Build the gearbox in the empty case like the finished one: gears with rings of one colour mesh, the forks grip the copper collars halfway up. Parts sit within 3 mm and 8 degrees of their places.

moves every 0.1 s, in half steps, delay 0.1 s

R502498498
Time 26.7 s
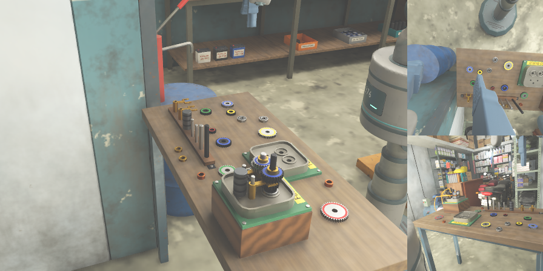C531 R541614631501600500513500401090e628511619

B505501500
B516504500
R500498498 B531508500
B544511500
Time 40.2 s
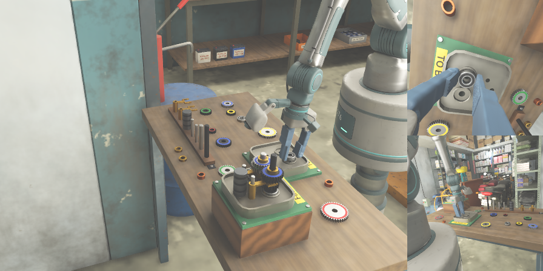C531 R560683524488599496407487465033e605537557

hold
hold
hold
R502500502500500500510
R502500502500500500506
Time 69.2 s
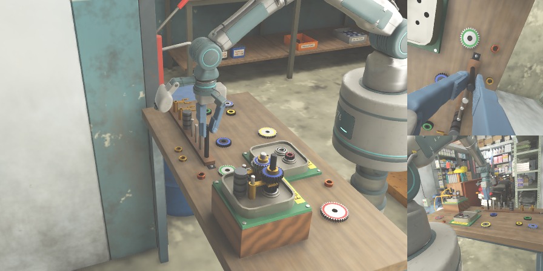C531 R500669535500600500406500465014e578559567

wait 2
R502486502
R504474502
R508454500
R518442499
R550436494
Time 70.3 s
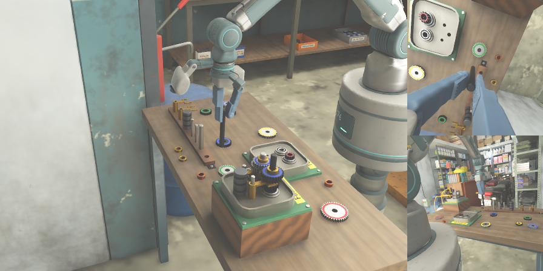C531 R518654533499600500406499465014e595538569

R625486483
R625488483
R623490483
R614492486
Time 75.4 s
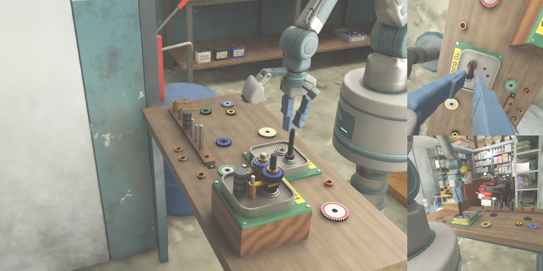C531 R556654527499600499407499464023e614526569

R374494547
R372500547
R376502547
R376502547
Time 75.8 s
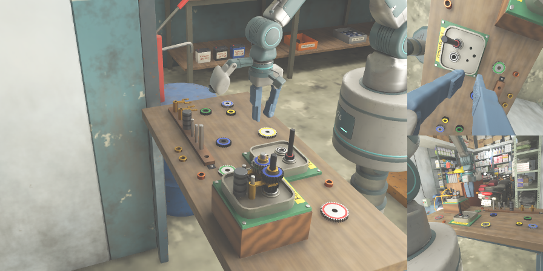C531 R530654535501600499406500465023e599534571

R374506547
R374510547
R385520542
R403530538
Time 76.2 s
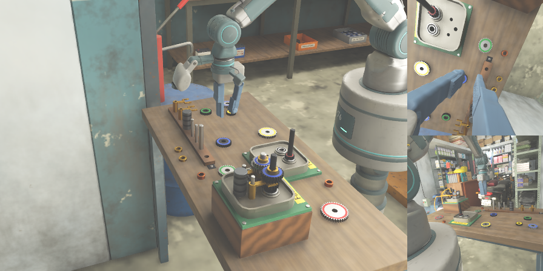C531 R507656543501600499407501465023e583548573

R437534524
R468530513
R492516502
hold
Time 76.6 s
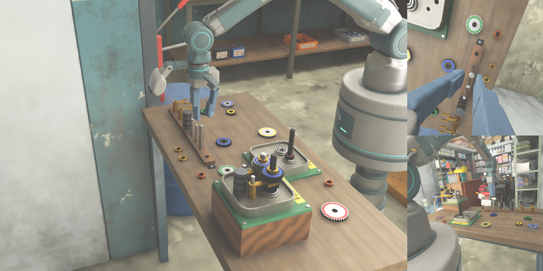C531 R495663547501600499406500465023e577557574

hold
hold
hold
hold
R502512502
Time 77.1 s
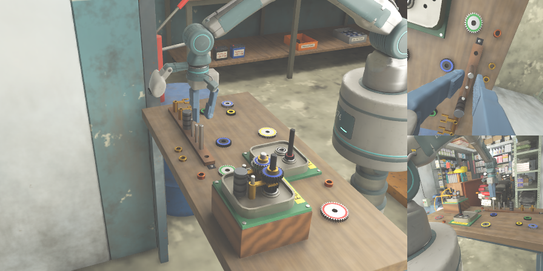C531 R495663546500600500406500465023e577557574

R504524502
R504536504
R504536502
R504538502
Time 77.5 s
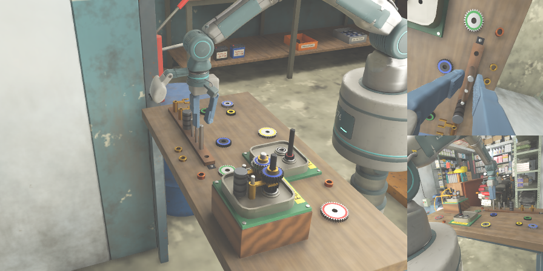C531 R495670547500600500406500465023e575559573

R504536502
R504524502
R504512502
hold
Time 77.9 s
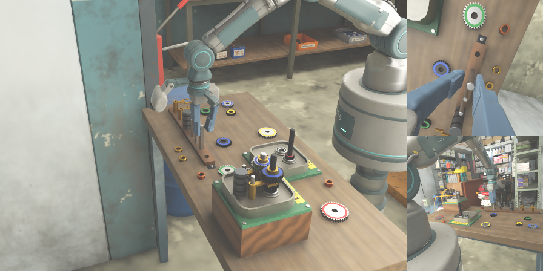C531 R496676547500600500406500465023e574562573

R502500502
R502498502500500500477
hold
hold
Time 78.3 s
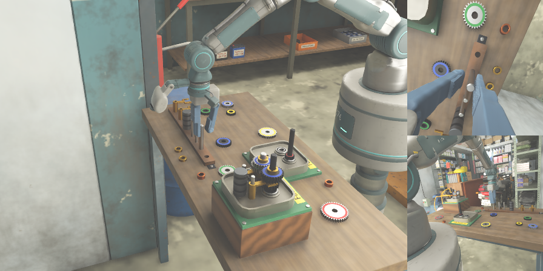C531 R496676547500600500406500465014e574562573

hold
hold
hold
R502486502
R502472502
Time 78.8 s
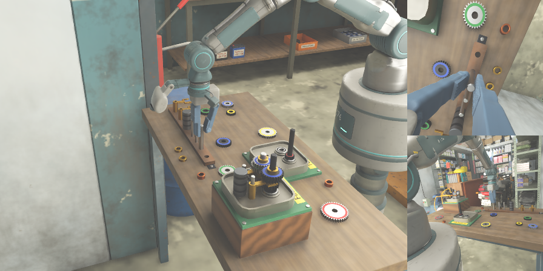C531 R496676547500600500406500465014e574562573

R506454500
R518444499
R552440494
R586446489
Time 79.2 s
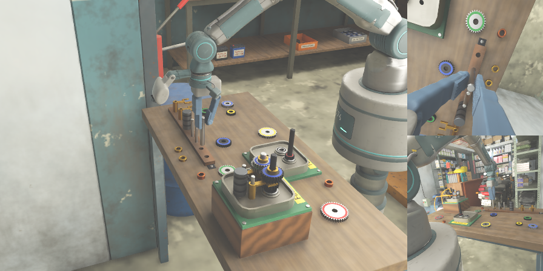C531 R502665546500600499406499465014e579554574

R611458482
R621474482
R625488481
R625492483
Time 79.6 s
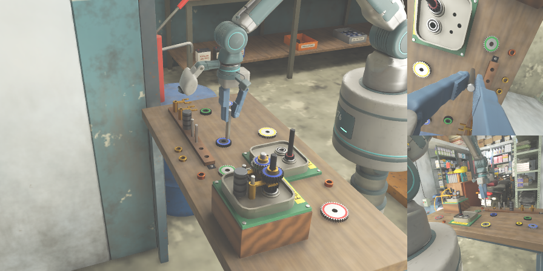C531 R523660543499600500407499465014e594538573

R625494481
R623494481
R613498484
R598500486
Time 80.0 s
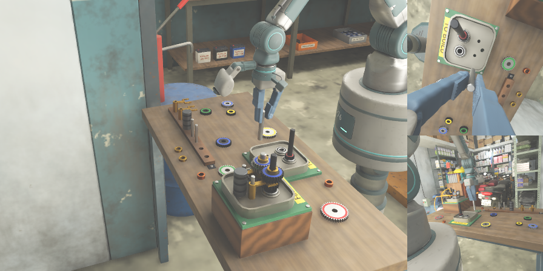C531 R548660540499600500407499465014e608528573

R570504491
R544506494
R520504499
hold
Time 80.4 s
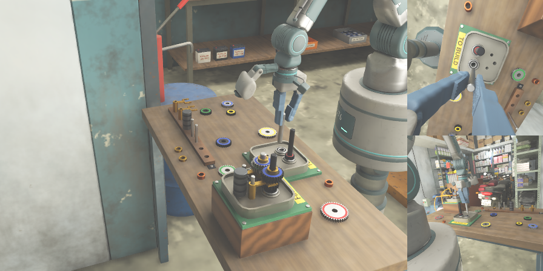C531 R558661538500600500407500464014e612525572

hold
hold
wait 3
R502502496
R504510490
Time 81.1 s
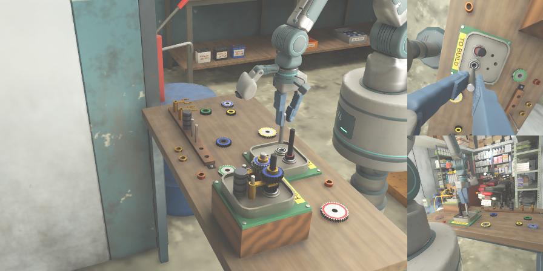C531 R558662538500600500407500465014e612526572

R506516488
R506514490
R504510494
R504508500
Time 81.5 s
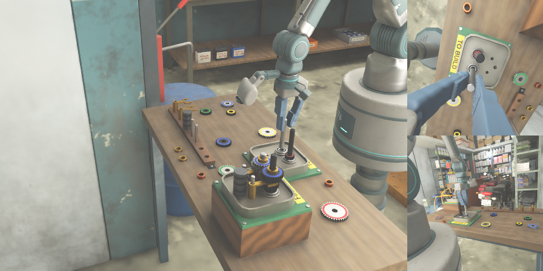C531 R559665536500600500407500464014e610527569

R502508502
R502508502
R500510502
R502514502
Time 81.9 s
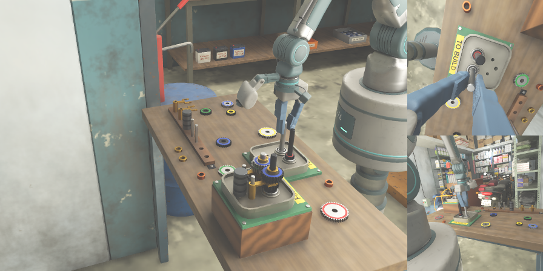C531 R559668536500600500407500464014e609528569

R502516502
R502516502
R500514502
R500512504
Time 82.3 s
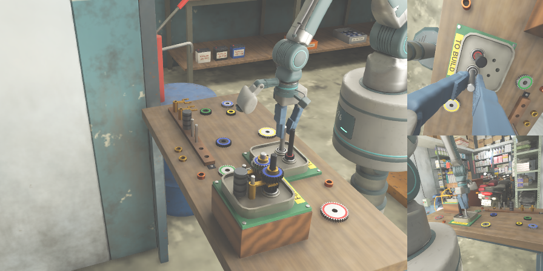C531 R559671536500600500407500464014e607530567

R502510504
R502508502
hold
hold
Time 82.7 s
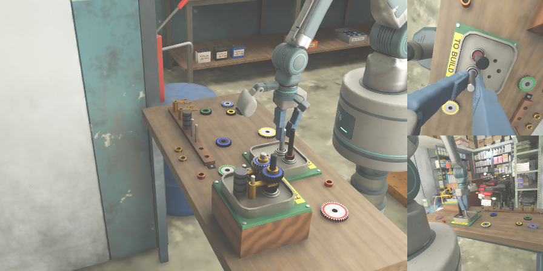C531 R559673536500600500406500465014e606531567

hold
R500500502500500502510
R500500502500500502506
hold
hold
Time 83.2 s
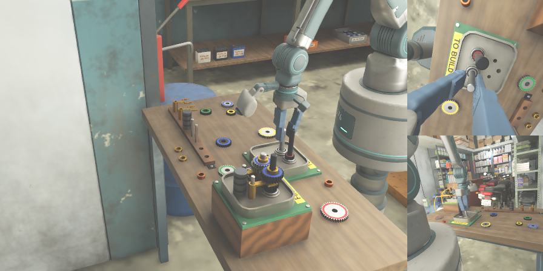C531 R559674536499600500407499464024e606531566

hold
hold
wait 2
R500494502
R500490502
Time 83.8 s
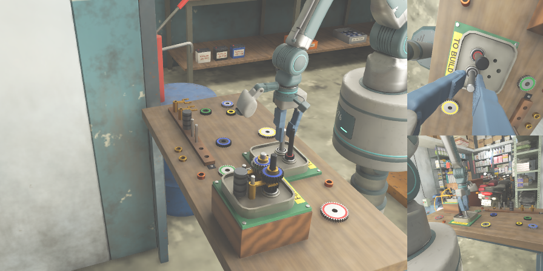C531 R559673536499600500407499464020e606531566

R500480502
R502468502
R502442500
R504422494500498500540
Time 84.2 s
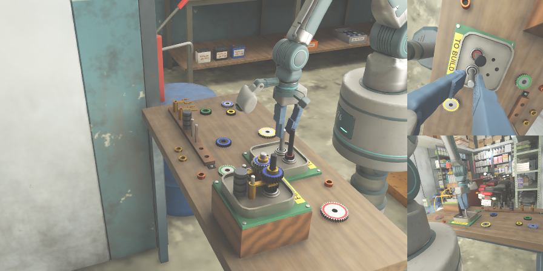C531 R558665536499600500407499464020e609528569

R513410466500492500540
R524416435500486500540
R530440403498480502540
R536466389498476502540
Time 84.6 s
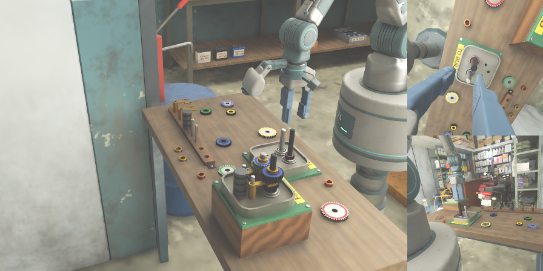C531 R562651524498600499410498457060e619523569

R540486380498474502500
R540494378498472502500
R540498376496470504500
R540500378494468504500
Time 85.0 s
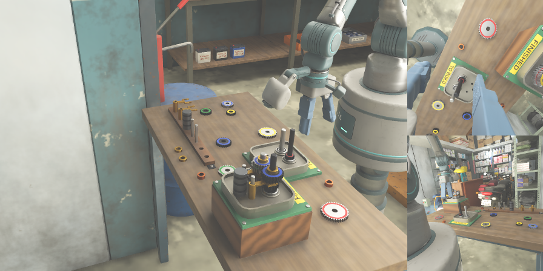C531 R570650499496600498420496440081e622527558

R540504378494468502500
R540516382494468502500
R534544391496468502500
R531572407494470502500
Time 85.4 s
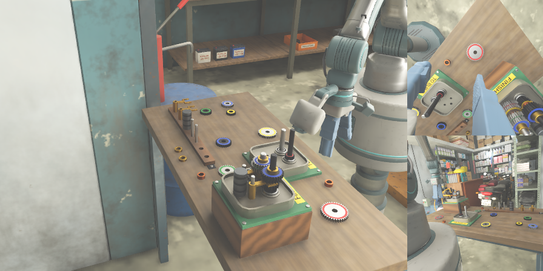C531 R579656473495600495438493422081e623534544

R521598429494472502500
R514612451494476502500
R509612474496480502500
R506600488496486502500
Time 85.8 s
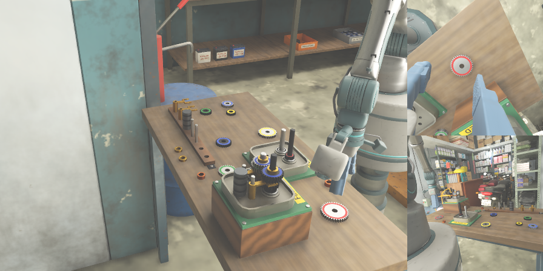C531 R582675463495600492450491414081e620547531

R504574498496490502500
R502546502
R500520502
hold
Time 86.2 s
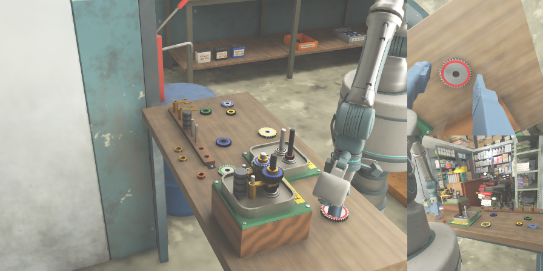C531 R583686463495599491454489412081e618553527

hold
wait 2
R500510508
R499522514
R499530514
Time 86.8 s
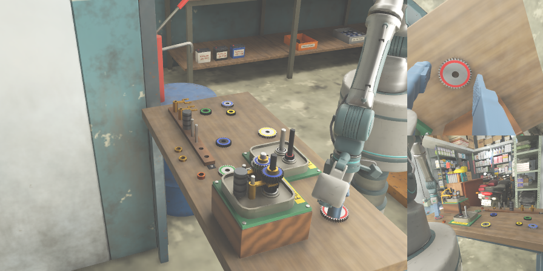C531 R582688463495599491454489412081e617554527

R500526508500500500493
R502518504
R502510504
R502504504
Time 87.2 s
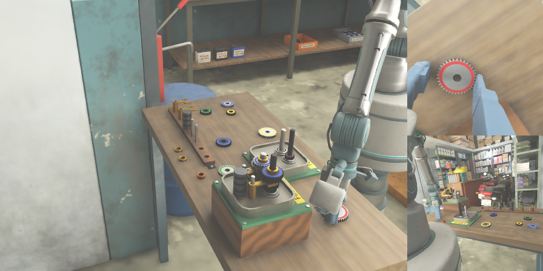C531 R582693465495599491454490412076e616557526

hold
hold
R502502504500500500486
hold
